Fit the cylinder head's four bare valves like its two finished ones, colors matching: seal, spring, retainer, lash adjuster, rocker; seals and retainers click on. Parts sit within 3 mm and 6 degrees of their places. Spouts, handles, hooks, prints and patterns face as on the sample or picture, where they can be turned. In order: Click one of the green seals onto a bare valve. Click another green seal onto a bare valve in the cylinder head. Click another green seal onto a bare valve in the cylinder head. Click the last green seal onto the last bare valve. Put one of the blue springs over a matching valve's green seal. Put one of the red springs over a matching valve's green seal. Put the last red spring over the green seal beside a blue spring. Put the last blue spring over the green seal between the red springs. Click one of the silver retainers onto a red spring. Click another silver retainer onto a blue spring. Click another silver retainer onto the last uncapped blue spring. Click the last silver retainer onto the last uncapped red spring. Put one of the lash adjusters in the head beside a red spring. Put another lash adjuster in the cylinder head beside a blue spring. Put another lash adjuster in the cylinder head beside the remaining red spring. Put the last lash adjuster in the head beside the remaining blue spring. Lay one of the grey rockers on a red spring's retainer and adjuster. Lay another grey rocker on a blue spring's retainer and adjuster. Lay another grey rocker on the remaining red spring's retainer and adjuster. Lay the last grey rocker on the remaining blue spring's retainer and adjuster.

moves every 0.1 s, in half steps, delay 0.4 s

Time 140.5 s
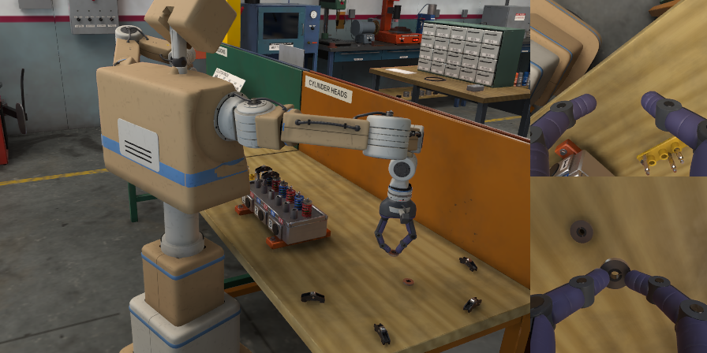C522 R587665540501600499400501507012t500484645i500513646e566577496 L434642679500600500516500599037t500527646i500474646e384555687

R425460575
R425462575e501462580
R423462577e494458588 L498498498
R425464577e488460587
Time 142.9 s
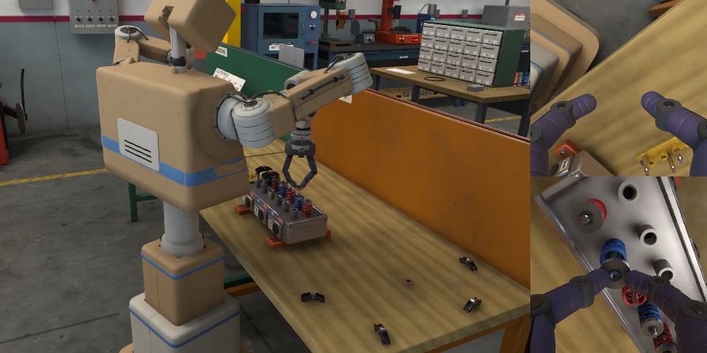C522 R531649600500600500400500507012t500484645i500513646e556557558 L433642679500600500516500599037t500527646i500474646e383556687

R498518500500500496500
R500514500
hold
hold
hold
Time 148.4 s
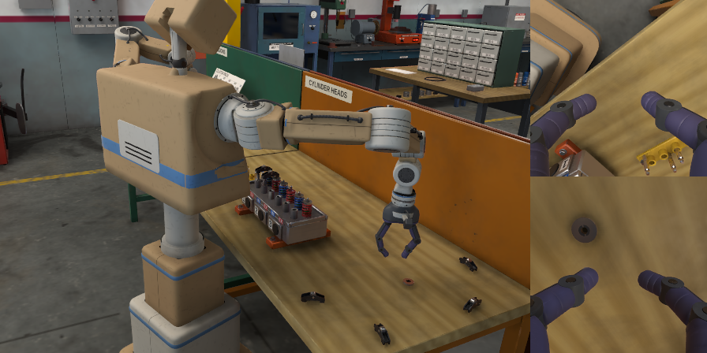C522 R597675534499600499400499508033t500475646i500524647e567578499 L434642679500600500516500599037t500527646i500474646e383556687

hold
hold
hold
R496498504
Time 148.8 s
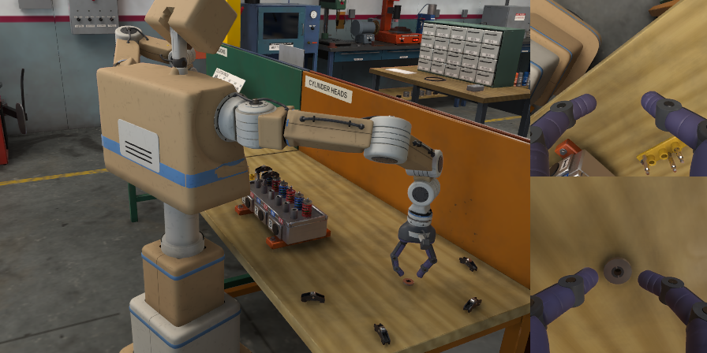C522 R602681529499600500400499508033t500475646i500524647e568581499 L434642679500600500516500599037t500527646i500474646e383556687

hold
R496496502
hold
hold
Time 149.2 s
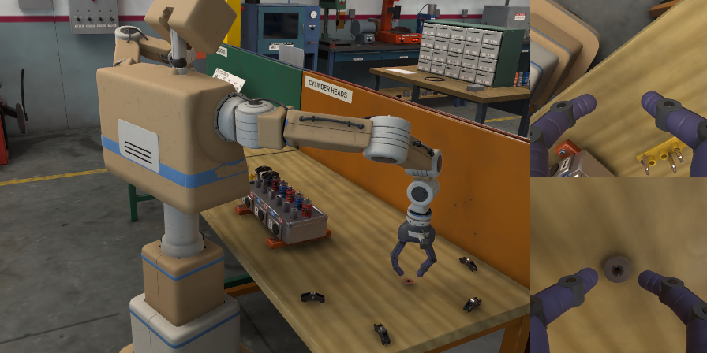C522 R602681529500600500400500508033t500475646i500524647e568581499 L434642679500600500516500599037t500527646i500474646e383556687

hold
R498508504
R499520508t500501500
R500524506t500505499i500494499
R498522502t500503500i500497500
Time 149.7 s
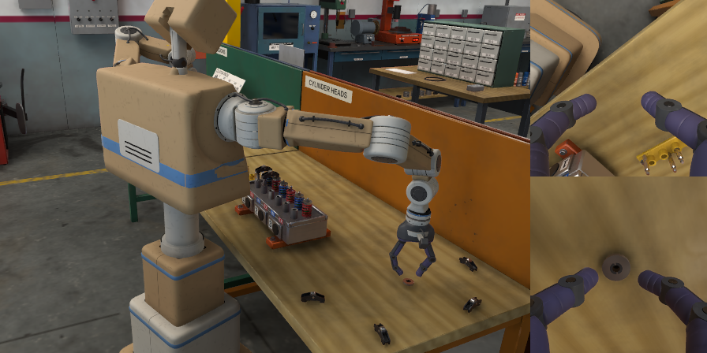C522 R602681530500600500400500508033t500475646i500524647e568581500 L434642679500600500516500599037t500527646i500474646e383556687

R496512498t500505498i500493498
Rt500500501i500500501
Rt500499500
Rt500503501i500497501
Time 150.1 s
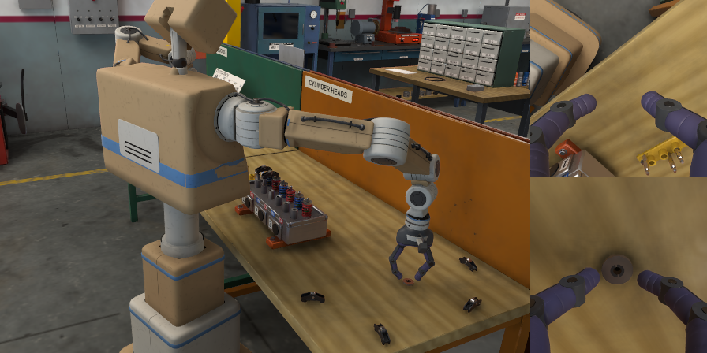C522 R602686531500600499400500508027t500478646i500521646e568584502 L434642679500600500516500599037t500527646i500474646e383556687

R498498500t500505500i500495500
Ri500494500
Rt500501500i500498500
Rt500505498i500491497
Ri500491496
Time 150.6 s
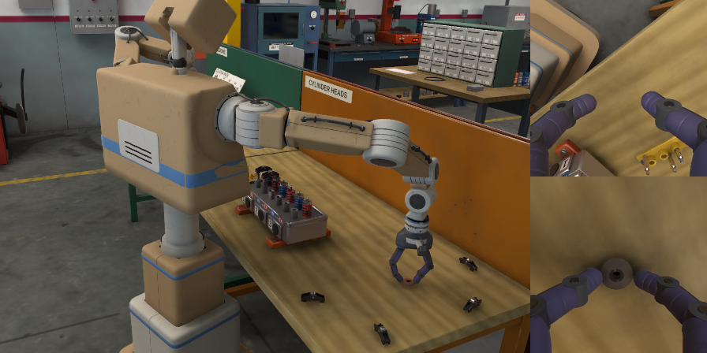C522 R602687531500600500400500508023t500480646i500519647e568584502 L434642679500600500516500599037t500527646i500474646e383556687

Rt500507498i500490497
Rt500506498i500491497
Rt500505499i500492498
Rt500506498i500490496
Ri500489496
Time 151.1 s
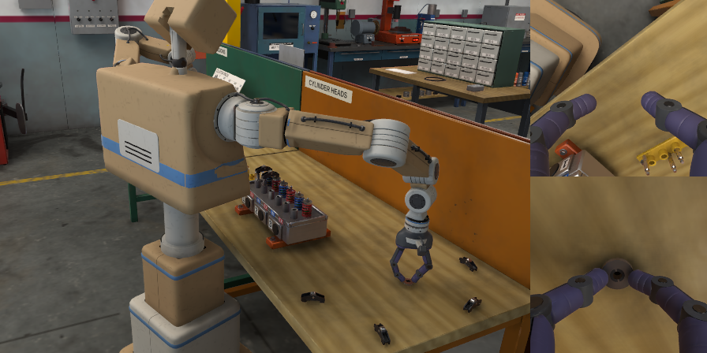C522 R602686531500600500400500508012t500485645i500514645e568584502 L433642679500600500516500599037t500527646i500474646e383556687

R496496500t500507497i500488495
R489476507t500508497i500486494
R479454521502500500500
R459438539t500510496i500484493
R442432558
R433434570t500511495i500483492
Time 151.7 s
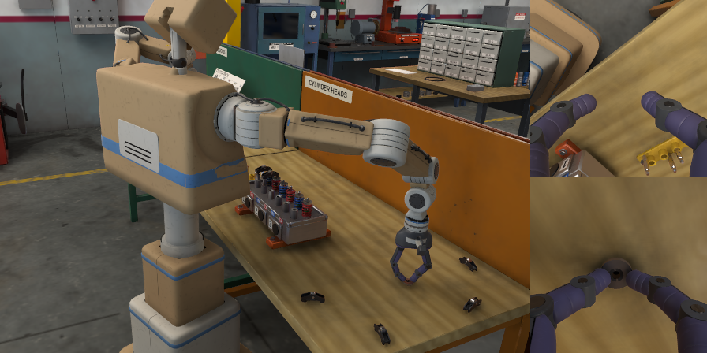C522 R602685532500600500400500508012t500485645i500514646e568583502 L434642679500600500516500599037t500527646i500474646e383556687

R431438570
R431440572
R429444571e509464551
R427446575e506450565
